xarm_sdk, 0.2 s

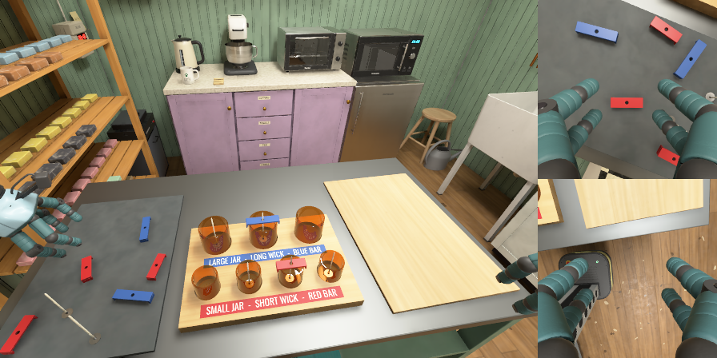R 283 -380 233, 20 -1 -98, -4 -100 0, 76, tips 19 -46 131, 19 46 131, -19 46 131, -19 -47 131. L 486 404 137, 20 -39 -90, -89 -46 0, 57, tips 19 37 131, 19 -36 131, -19 -36 131, -19 36 131. Base. Camera 138 -3 547, 78 -3 -62, -4 -100 0
right.set_servo_cartesian([283.3, -380.2, 232.8, 179.8, -11.8, -2.3])
right.set_gripper_position(581)
right.move_thumb(18.5, -46.1, 131.4)
right.move_index(18.6, 46.4, 131.3)
right.move_middle(-18.6, 46.0, 131.3)
right.move_ring(-18.6, -46.6, 131.2)
left.set_servo_cartesian([486.3, 404.3, 137.3, 179.8, -25.8, -62.5])
left.set_gripper_position(433)
left.move_thumb(18.6, 37.5, 130.9)
left.move_index(18.6, -35.6, 131.0)
left.move_middle(-18.6, -35.9, 131.1)
left.move_ring(-18.6, 36.0, 131.0)
base.move(0.0, 0.0, 0.0)

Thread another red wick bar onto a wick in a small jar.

right.set_gripper_position(583)
right.move_thumb(18.3, -46.2, 131.7)
right.move_index(18.6, 47.2, 131.2)
right.move_middle(-18.6, 46.7, 131.2)
left.set_servo_cartesian([486.4, 404.6, 127.6, 179.8, -25.8, -62.5])
left.set_gripper_position(540)
left.move_thumb(18.6, 44.1, 131.3)
left.move_index(18.6, -43.9, 131.4)
left.move_middle(-18.6, -44.1, 131.5)
left.move_ring(-18.6, 44.1, 131.3)
base.move(-0.2, 0.2, 0.0)
